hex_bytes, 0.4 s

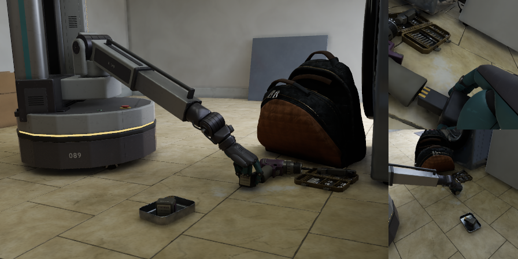R 180 443 1377, 12 97 19, 82 1 -57, 48, tips 15 17 122, 23 80 123, 6 80 123, -8 29 64, -17 31 57. Camera 478, -1 19 98, 100 3 0

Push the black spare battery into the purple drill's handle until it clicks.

81A81A81B8437C880FA52800800800800800800800800800800800800800800800
